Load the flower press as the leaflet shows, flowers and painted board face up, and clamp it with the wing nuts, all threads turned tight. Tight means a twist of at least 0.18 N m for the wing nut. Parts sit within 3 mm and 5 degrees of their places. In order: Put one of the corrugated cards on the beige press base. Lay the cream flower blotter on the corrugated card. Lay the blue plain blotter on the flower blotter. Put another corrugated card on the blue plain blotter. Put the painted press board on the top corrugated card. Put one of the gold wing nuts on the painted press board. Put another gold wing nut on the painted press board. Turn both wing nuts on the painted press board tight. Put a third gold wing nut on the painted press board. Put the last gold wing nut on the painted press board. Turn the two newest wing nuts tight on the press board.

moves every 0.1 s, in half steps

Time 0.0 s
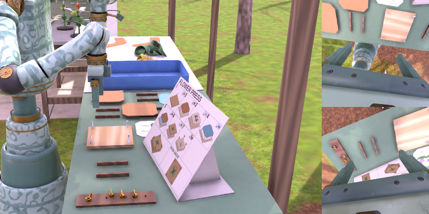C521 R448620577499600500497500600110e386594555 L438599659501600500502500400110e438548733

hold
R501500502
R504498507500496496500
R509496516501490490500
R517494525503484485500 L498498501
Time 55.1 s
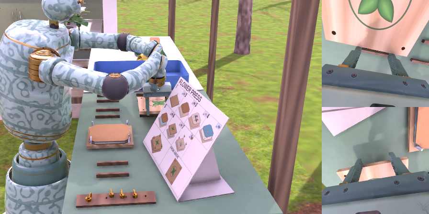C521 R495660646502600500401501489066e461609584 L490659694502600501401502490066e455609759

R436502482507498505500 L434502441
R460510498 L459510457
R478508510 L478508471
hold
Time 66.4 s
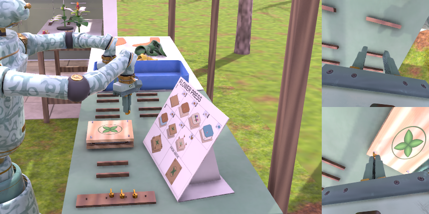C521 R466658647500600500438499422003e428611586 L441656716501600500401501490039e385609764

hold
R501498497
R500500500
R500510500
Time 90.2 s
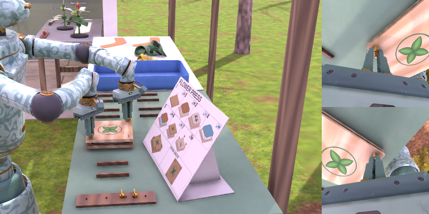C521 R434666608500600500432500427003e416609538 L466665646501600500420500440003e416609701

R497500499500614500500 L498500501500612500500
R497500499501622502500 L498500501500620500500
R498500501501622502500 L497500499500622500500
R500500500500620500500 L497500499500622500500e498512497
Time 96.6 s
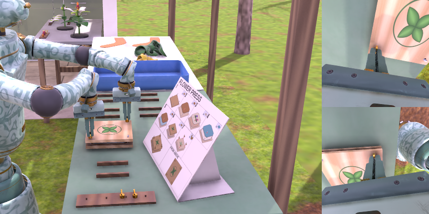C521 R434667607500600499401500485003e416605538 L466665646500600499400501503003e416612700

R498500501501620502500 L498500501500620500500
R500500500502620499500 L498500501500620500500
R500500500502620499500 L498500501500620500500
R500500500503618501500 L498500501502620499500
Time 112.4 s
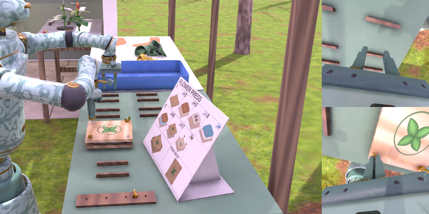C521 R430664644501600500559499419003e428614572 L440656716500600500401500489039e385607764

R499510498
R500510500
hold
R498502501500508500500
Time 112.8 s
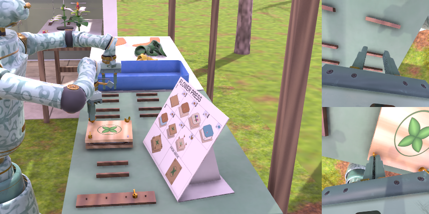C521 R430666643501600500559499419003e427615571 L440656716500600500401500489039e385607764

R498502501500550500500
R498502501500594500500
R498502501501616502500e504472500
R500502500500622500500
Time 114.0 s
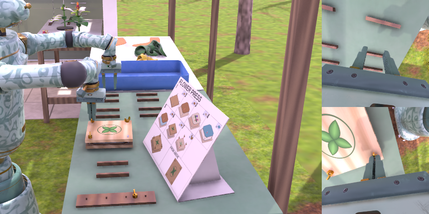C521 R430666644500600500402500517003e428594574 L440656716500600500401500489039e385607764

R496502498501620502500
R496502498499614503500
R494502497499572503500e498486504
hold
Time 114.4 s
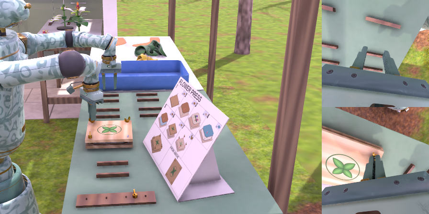C521 R430666644500600501440499580003e427587575 L441656716500600500401500489039e385607764

R495502499
hold
hold
hold
R495500499500500500513
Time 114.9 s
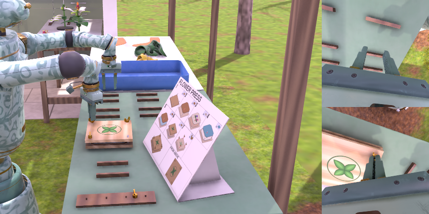C521 R430666644500600501441499581003e427588575 L441656716500600500401500489039e385607764

hold
hold
hold
R499496498
R501480495
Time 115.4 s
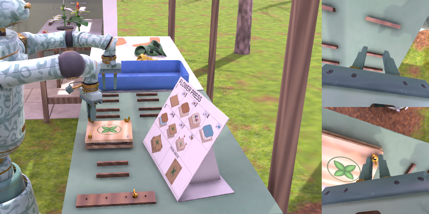C521 R430666644499600500441499581016e427587575 L440656716500600500401500489039e385607764

R505466485500496500500
R520474451500486500500
R536490414500476500500 L498500497500498500500
R547498390500468500500 L496500477500482500500
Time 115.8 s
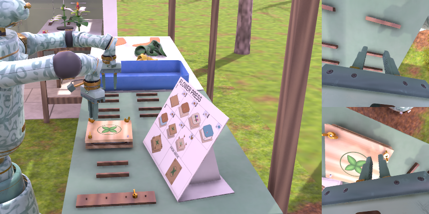C521 R434661634499600501433499575016e425586564 L440656716500600500401500489039e385607764

R553500377498464501500 L492500451500462500500
R553500372498464501500 L489500421500436500500
R551500373499464498500 L486502400500418500500
R553500372499464498500 L482504386500406500500
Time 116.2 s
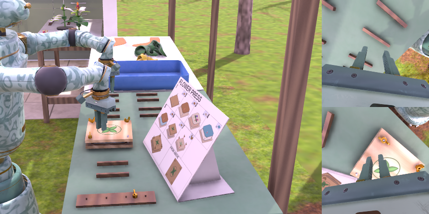C521 R446661607499600501416499554016e417592541 L438657700500600500415501447039e393604757

R554500374497464499500 L482504381500402500500
R554500374497464499500 L482502381500400500500
R554500374499464498500 L482502381500400500500
R553500372499464498500 L483502378497400499500
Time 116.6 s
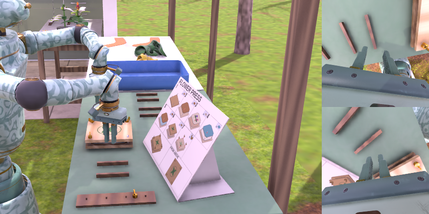C521 R458661580499600501404499529016e408597527 L434658675500600501473501404039e405596741

R552500375499466498500 L485502382497402499500
R554500374499464498500 L483502387497406499500
R556500373499464498500 L485502398500414500500e525472404
R555500371497464499500 L490502418498432501500e516482424
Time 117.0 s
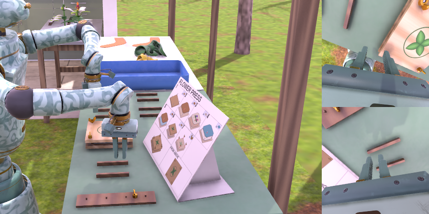C521 R469662552499600501400499503016e403601523 L431659651500600501540501408039e413588719

R553500377496464498500 L493500444497454499500e508488447
R551502385498466497500 L495500471497476499500
R544508400499472498500
R530516432499480498500 L500498500
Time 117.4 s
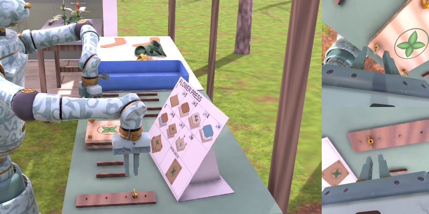C521 R479663527499600501402499479016e408604527 L429659643500600500559500419039e414586712

R518524467496490498500
R506518487
hold
R501498502499500498500
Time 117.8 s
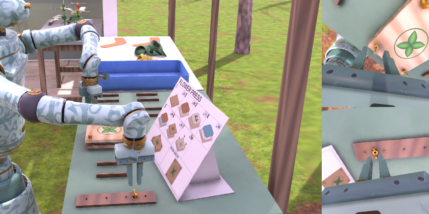C521 R481666523499600500403499474016e410606529 L430659643500600500559500419039e414586712

R501498502
hold
R500502500
R499512503
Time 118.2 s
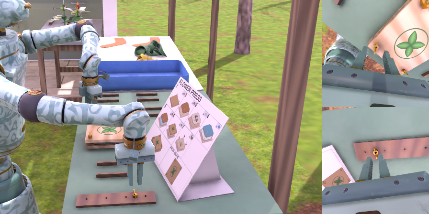C521 R482667523500600500403500474016e410606529 L430659643500600500559500419039e414586713

R499524503
R498530501
R500528500
R497524499e501504502
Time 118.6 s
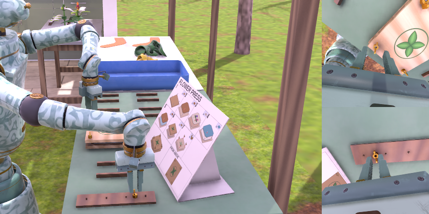C521 R482673523500600500403500474016e410609530 L430659643500600500559500419039e414586713

R498518501
R500510500
R500502500502500499484
hold
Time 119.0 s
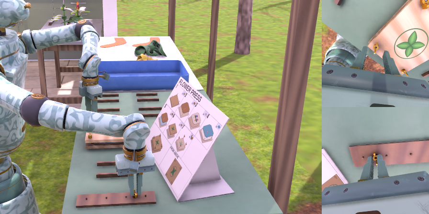C521 R482675523500600501403500474003e411609531 L430659643500600500559500419039e414586713

hold
hold
R498496501
R498482501
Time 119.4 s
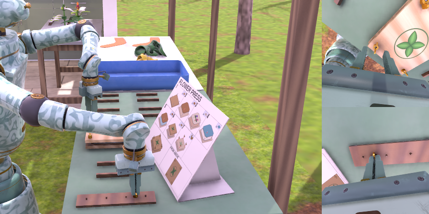C521 R482675523500600501403500474003e410609530 L430659643500600500559500419039e414586713

R498462501
R497436506500496500500
R495420519500486500500
R490436559498458501500
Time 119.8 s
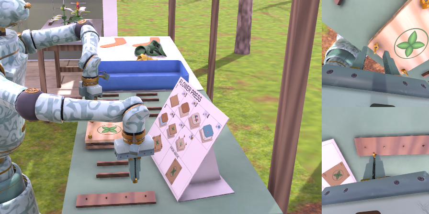C521 R481661526501600500406501466003e409604528 L430659643500600500559500419039e414586713

R486462599498428501500
R482484624500412500500e499492498
R481496634501406502500
R479500635501404502500
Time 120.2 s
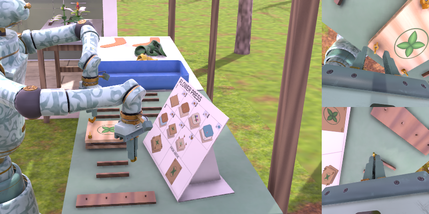C521 R478658552500600500446500416003e408602528 L430659643500600500559500419039e414587713

R480498637501404502500
R481500634500404500500
R479500635500404500500
R479500635500404500500e536506553
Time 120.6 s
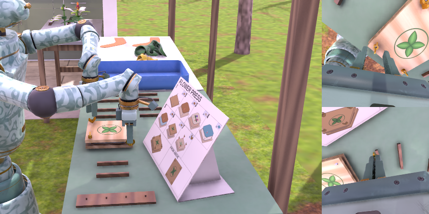C521 R473658581500600500514499401003e415605536 L430659643500600500559500419039e414586713

R480498632500406500500
R482498621500414500500
R484500604503428501500
R486500580503444501500
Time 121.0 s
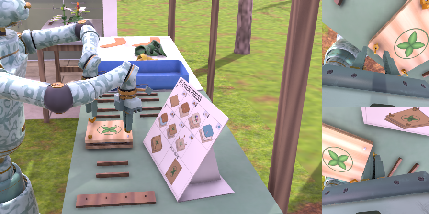C521 R470658605500600500568500426003e422607549 L430659643500600500559500419039e414586712

R491498556500460500500
R495498531500478500500
hold
hold
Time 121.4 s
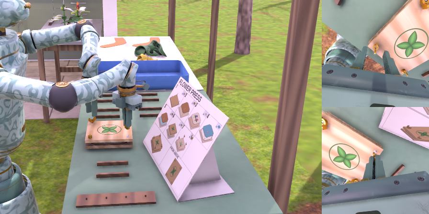C521 R469658611500600500577500437003e424608554 L430659643500600500559500419039e414586712

R499498498
hold
hold
R500512500 L500510500
R499524503 L502520499
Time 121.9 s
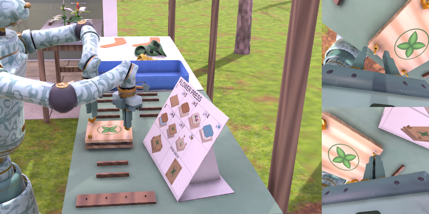C521 R469660611500600500577500437003e424608554 L430660643500600500559500419039e414587712

R499528503 L502524499
R501522502 L500522500
R500518500 L498514501
R498512501
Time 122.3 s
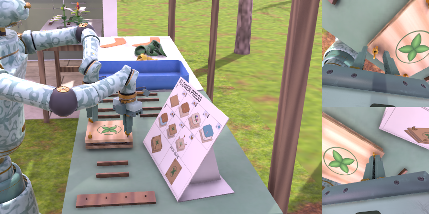C521 R469665611499600500577501436003e424612555 L430664643500600500559500419039e415590712

R498510501
R497510499
hold
R500504500500508500500
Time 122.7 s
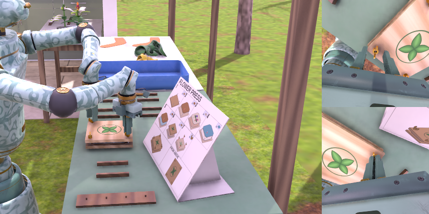C521 R469666611500600500577500436003e424612555 L430664643500600500559500419039e415590712

R500504500502550499500
R500504500502594499500
R500504500502616499500
R500504500500620500500e502472499
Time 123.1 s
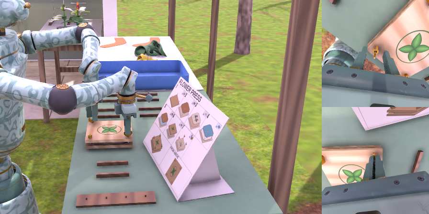C521 R469666611500600501519501402003e424610554 L430664643500600500559500419039e415590712

R500504500500620500500
R502504499502622499500
R501504497503620501500
R501504497501622502500
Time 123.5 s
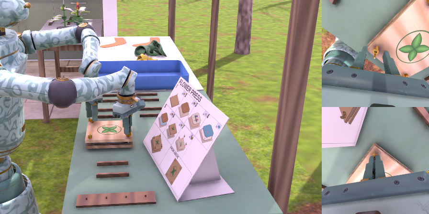C521 R469666612501600501436501423003e424604554 L430664643500600500559500419039e415590712

R501504497501620502500
R501504497500622500500e501468506
R499504498500622500500
R498504497501622502500
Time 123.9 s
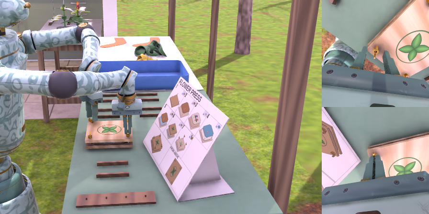C521 R469666612501600500400501503003e425598556 L430664643500600500559500419039e415590712

R498504497501620502500
R498504497501612502500
R498504497500574500500
R496504498500528500500
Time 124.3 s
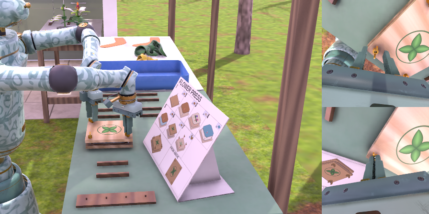C521 R470666612501600499422501563003e425594557 L430664643500600500559500419039e415590712

hold
hold
R496502498500450500537
R496500498498402501500e499518491
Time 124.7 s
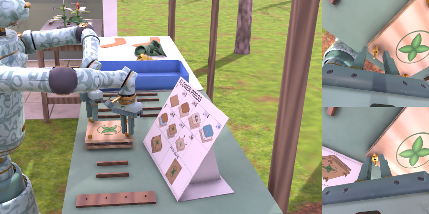C521 R469666611501600500409501542035e425595556 L430664643500600500559500419039e415590712

R499496498500382500500
R500496500499380498500
R500498500499380498500
R497500499497382499500
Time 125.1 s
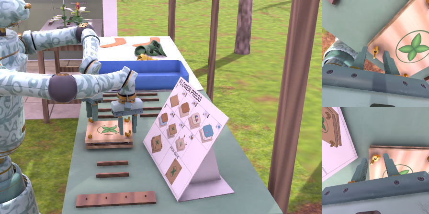C521 R469666611501600501410501456040e425600555 L430664643500600500559500419039e415590712

R498500501497382499500e499520498
R498500501497380499500
R500498500500380500500
R499500498500380500500
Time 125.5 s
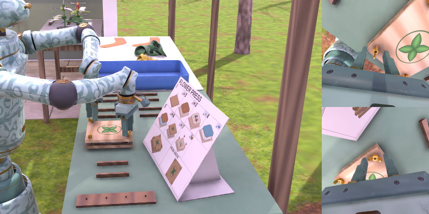C521 R469666611500600501478501402040e424606554 L430664643500600500559500419039e415590712

R500500500499382498500
R498500501499380498500
R498498501497380499500
R497498499497396499460e499514503 L499498498502508499461
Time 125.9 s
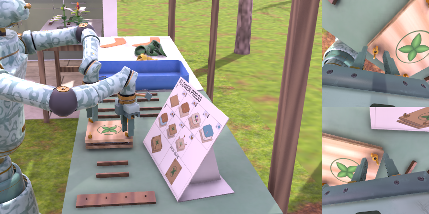C521 R469666611500600500562500421040e424611555 L430664643500600500558500419039e415590712

R500500500500480500500 L498498501502550499500
R500500500503568501500 L498500501500594500500
R500498500500612500500 L498502501500614500500
R500498500500622500500 L498502501500620500500
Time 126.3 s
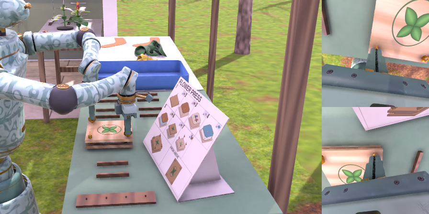C521 R469666611500600500519500402003e424609554 L430664643501600500494500400003e415595713

R500498500502622499500 L498502501501622502500e501548506
R499498498502622499500 L497502502501622502500
R499498498500620500500 L497502502501620502500
R501498497500622500500e502468503 L497502502501622502500
